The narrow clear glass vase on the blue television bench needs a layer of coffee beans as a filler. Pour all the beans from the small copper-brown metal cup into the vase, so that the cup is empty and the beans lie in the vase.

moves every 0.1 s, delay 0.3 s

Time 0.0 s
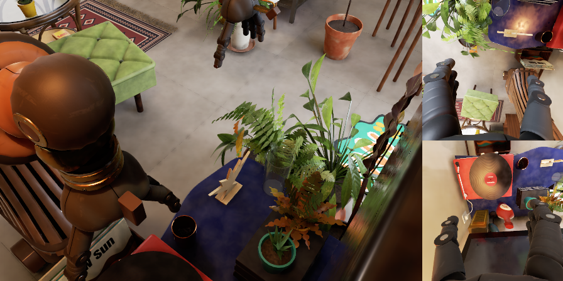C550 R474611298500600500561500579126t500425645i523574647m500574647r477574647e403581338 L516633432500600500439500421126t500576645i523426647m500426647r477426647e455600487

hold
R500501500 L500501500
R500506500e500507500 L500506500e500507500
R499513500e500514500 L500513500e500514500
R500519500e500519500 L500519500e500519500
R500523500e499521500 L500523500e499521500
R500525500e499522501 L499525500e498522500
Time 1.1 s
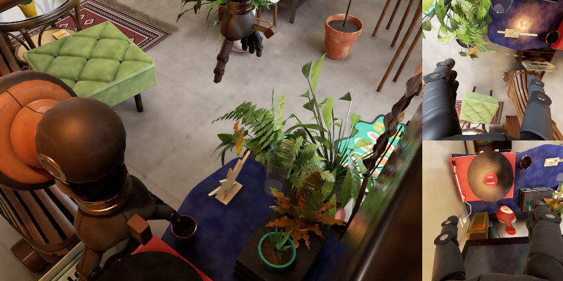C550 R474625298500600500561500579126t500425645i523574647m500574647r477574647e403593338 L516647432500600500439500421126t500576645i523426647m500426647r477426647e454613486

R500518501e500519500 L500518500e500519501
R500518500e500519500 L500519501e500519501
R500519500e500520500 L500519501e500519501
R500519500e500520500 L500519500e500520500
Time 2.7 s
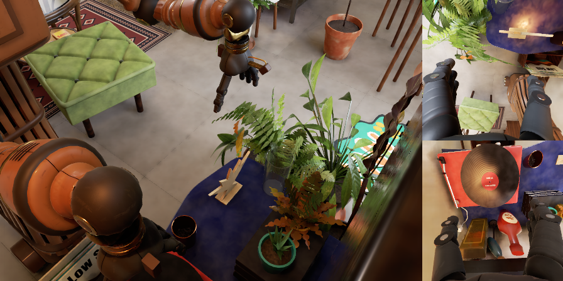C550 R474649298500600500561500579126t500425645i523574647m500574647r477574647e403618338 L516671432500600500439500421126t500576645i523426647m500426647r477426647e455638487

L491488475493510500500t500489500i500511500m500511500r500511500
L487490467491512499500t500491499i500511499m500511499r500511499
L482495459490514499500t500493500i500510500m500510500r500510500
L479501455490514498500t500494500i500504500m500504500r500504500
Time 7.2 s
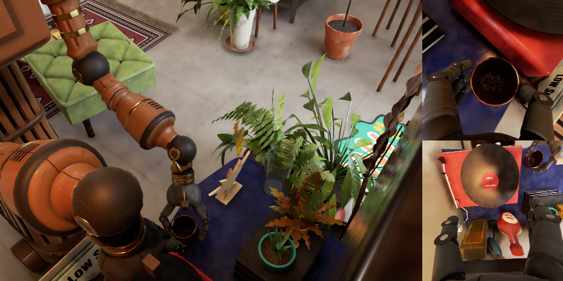C550 R474649298500600500561500579126t500425645i523574647m500574647r477574647e403618338 L483731357502582443400500496066t500544645i523460646m500460646r477460647e418657441

Lt500495500i500505500m500505500r500505500
Lt500500499i500505500m500505500r500505500
Li500505500m500500501r500505500
Li500505500m500499500r500501500
Li500505500m500499500r500499500
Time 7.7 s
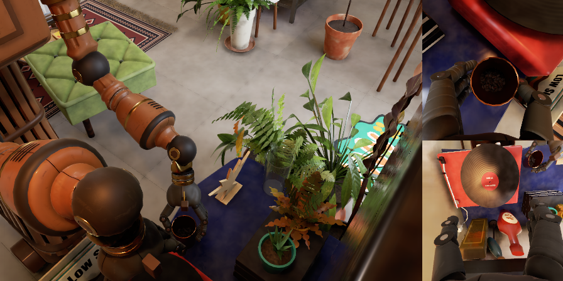C550 R474649298500600500561500579126t500425645i523574647m500574647r477574647e403618338 L483731357502582443400500496057t500541645i523467647m500465647r477467647e418657441

Li500505500
Li500505500
Li500505500
Li500505500
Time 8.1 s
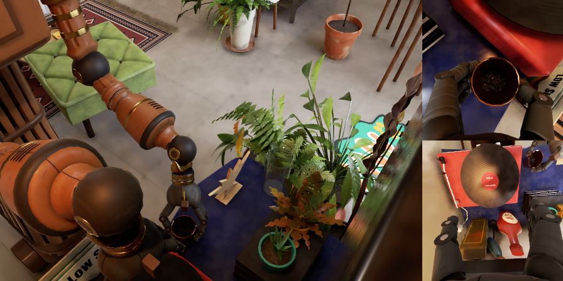C550 R474649298500600500561500579126t500425645i523574647m500574647r477574647e403618338 L483731357502582443400500496059t500541645i523472647m500465647r477466647e418657441

Lt500498501i500501500m500501500r500501500
Lt500494500i500501499m500503499r500503499
Lt500490499i500503499m500505499r500505499
Lt500489498i500505498m500505499r500505499
Li500506498m500506499r500506499
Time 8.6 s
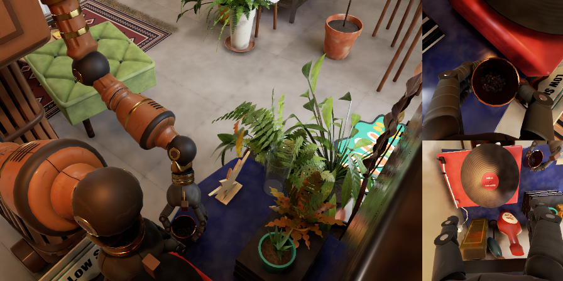C550 R474649298500600500561500579126t500425645i523574647m500574647r477574647e403618338 L483731357502582443400500496057t500540645i523475647m500466647r477467646e418657441

Lt500490499i500506499
hold
hold
L500488500
L501476501
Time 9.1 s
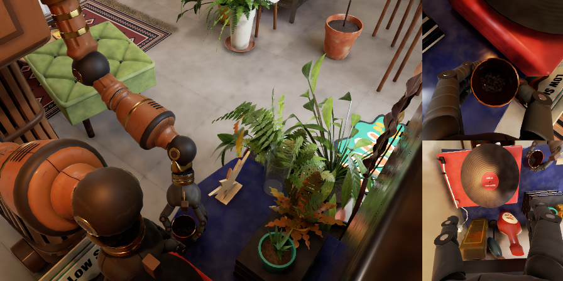C550 R474649298500600500561500579126t500425645i523574647m500574647r477574647e403618338 L483731357502582443400500496055t500539645i523476646m500466646r477467646e418657441

L503464502500501499500
L506456505502502498500
R500499501 L514454509505503495500
L522456513508505493500
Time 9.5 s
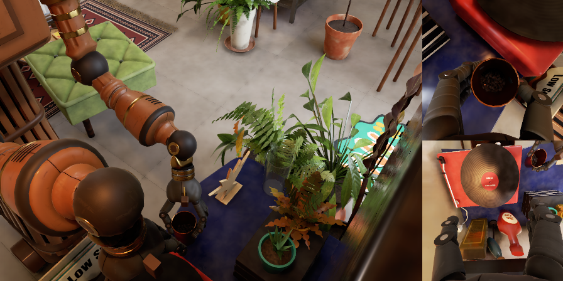C550 R474649298500600500561500579126t500425645i523574647m500574647r477574647e403618338 L484721358503582443400501496055t500539645i523476647m500466646r477468646e416658443

R499500500 L529460516510506493500
R499500499 L534465520510506492500
R500500500 L538471524509505492500
L540475526509505493500
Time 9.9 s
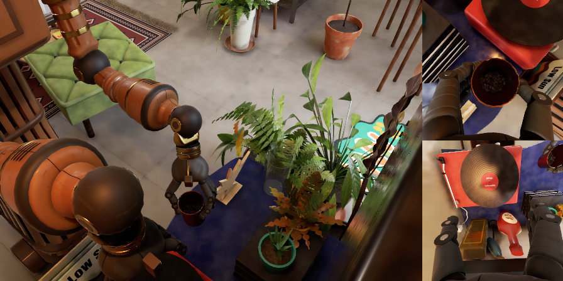C550 R474649298500600500561500579126t500425645i523574647m500574647r477574647e403618338 L495701365508588454401511504055t500539645i523476647m500466646r477468646e421657444

L541479527509505493500
L542482527508505493500
L542485527508505494500
L542486528508505494500
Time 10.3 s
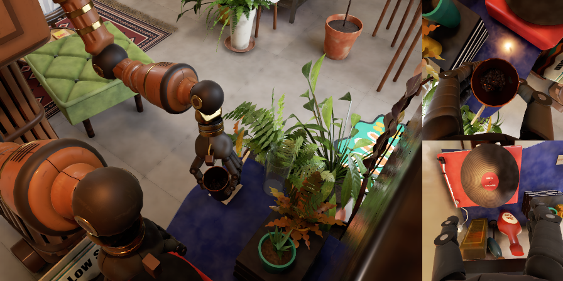C550 R474649298500600500561500579126t500425645i523574647m500574647r477574647e403618338 L513691377515592465403521514055t500539645i523476647m500466646r477468646e435653447

L543488528508504493500
L543490528508504493500
L543492529508505493500
L543494529508505492500
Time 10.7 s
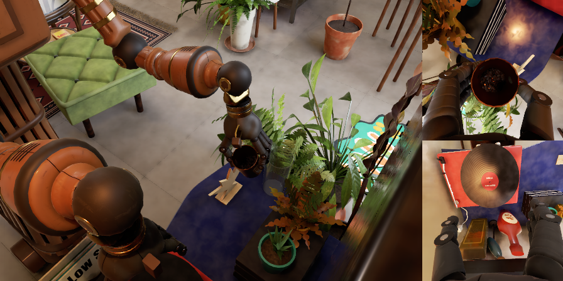C550 R474649298500600500561500579126t500425645i523574647m500574647r477574647e403618338 L532685389522594475407528524055t500539645i523476647m500466646r477468646e449647451

L543496528509505491500
L542498527511506491500
L536501524511506491500
L527504519510506491500
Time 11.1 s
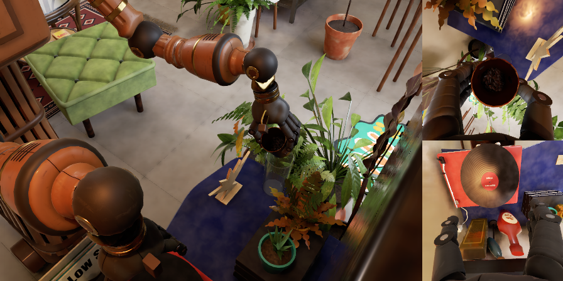C550 R474649298500600500561500579126t500425645i523574647m500574647r477574647e403618338 L552684402531594486413534536055t500539645i523476647m500466646r477468646e459641453

L517505512508505492500
R499499500 L508505506506503495500
L503502502503502497500
hold
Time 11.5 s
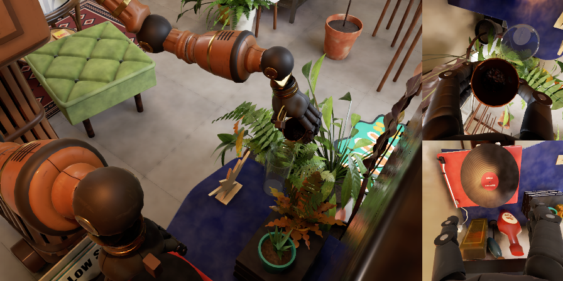C550 R474649298500600500561500579126t500425645i523574647m500574647r477574647e403618338 L562685409540592495420538547055t500539645i523477647m500466646r477468646e463637452

L499499500
hold
hold
hold
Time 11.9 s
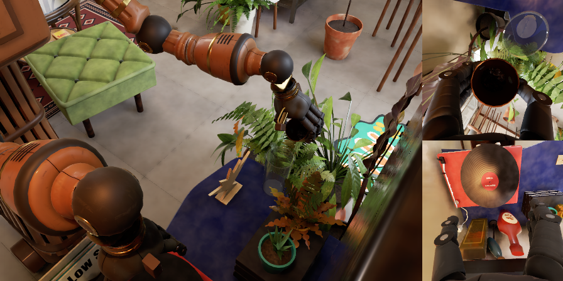C550 R474649298500600500561500579126t500425645i523574647m500574647r477574647e403618338 L563686410542591496422538549055t500539645i523477647m500466646r477468646e463638452

hold
L499502500502499497500
L498504499505499494500
L497506498507500491500
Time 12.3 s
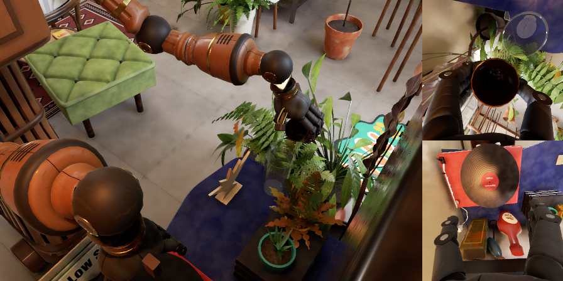C550 R474649298500600500561500579126t500425645i523574647m500574647r477574647e403618338 L563686410543590497422539549055t500539645i523477647m500466646r477468646e463638452

L497506498509500488500
L496508498510500486500
L496508497511500485500
L495507497511500485500
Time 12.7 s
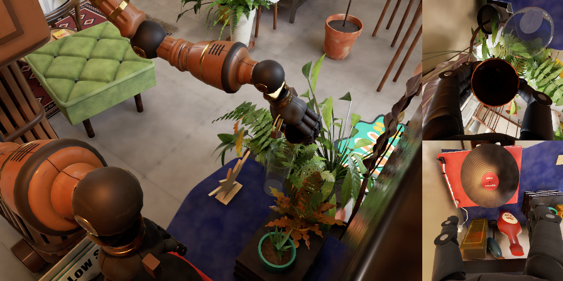C550 R474649298500600500561500579126t500425645i523574647m500574647r477574647e403618338 L562689410556583507428544554055t500539645i523477647m500466646r477468646e457642449

L494505496511500486500
L494505496511500486500
L495503496510500487500
L495502497509500488500
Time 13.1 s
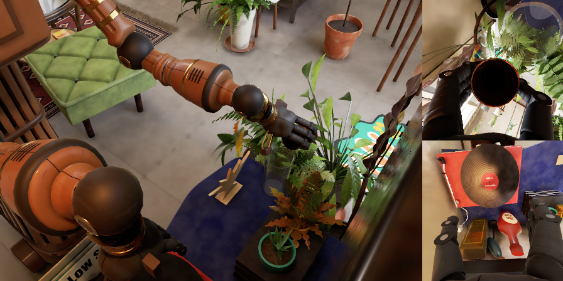C550 R474649298500600500561500579126t500425645i523574647m500574647r477574647e403618338 L561692409570569518437548561055t500539645i523477647m500466646r477468646e448647444

L496500497508500489500
L495500497507500490500
L496499498507500490500
L496499498507500491500
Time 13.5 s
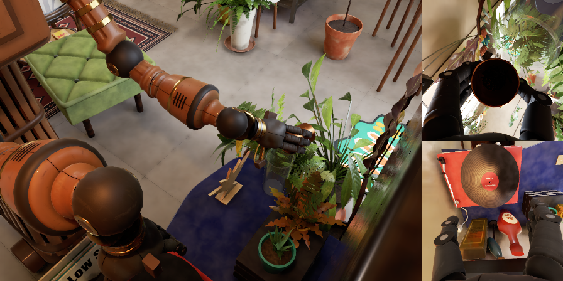C550 R474649298500600500561500579126t500425645i523574647m500574647r477574647e403618338 L559692407582550527447550568055t500539645i523477647m500466646r477468646e442649440

L496498498507500491500
L496498497506500491500
L496499497506500492500
L497499498507500492500
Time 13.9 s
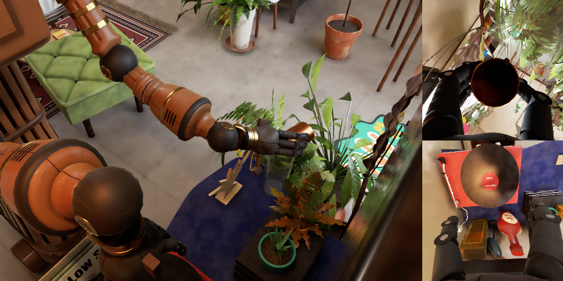C550 R474649298500600500561500579126t500425645i523574647m500574647r477574647e403618338 L557692406588535532454550573055t500539645i523477647m500466646r477468646e439650437

L496499498507500491500
L496499498506500491500
L497499498506500492500
L497499498506499492500
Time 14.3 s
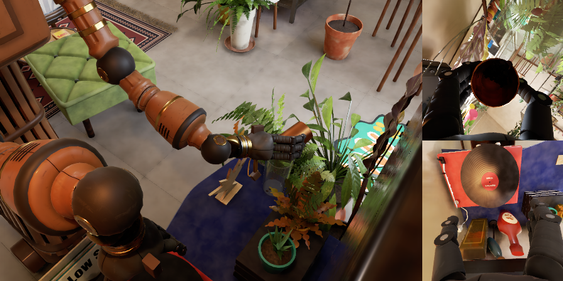C550 R474649298500600500561500579126t500425645i523574647m500574647r477574647e403618338 L556691405591522534459548578055t500539645i523477647m500466646r477468646e438649433

L496499498506499492500
L497499497506500492500
L497499498505500493500
L497499498505500494500
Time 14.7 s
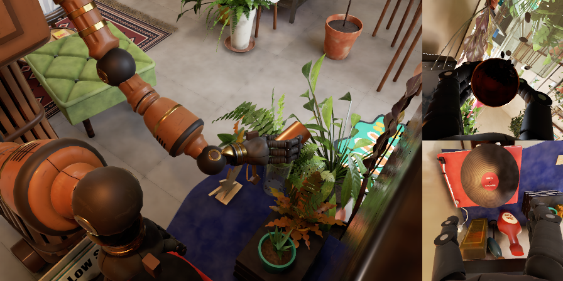C550 R474649298500600500561500579126t500425645i523574647m500574647r477574647e403618338 L555691404593506536465544582055t500539645i523477647m500466646r477468646e440647430

L497500499504500495500
L499499499502500497500
hold
hold
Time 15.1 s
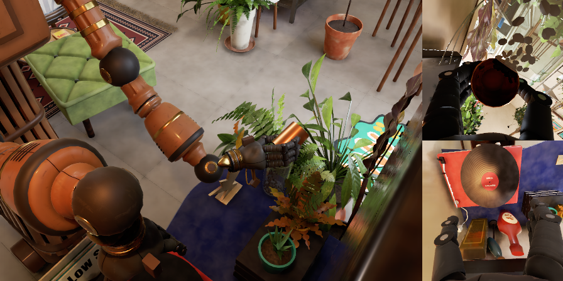C550 R474649298500600500561500579126t500425645i523574647m500574647r477574647e403618338 L554691403593496536469542585055t500539645i523477647m500466646r477468646e444643425

hold
hold
hold
hold
